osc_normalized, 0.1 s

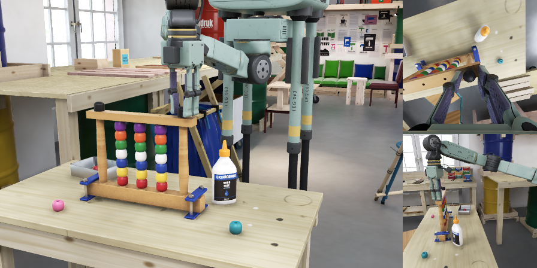R 868 52 252, 0 0 -100, 22 97 0, 34. Camera 1731 499 414, -88 -41 -23, -42 91 0

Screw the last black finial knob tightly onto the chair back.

[-0.001, 0.003, 0.000, -0.007, 0.011, 0.300, 0.99]
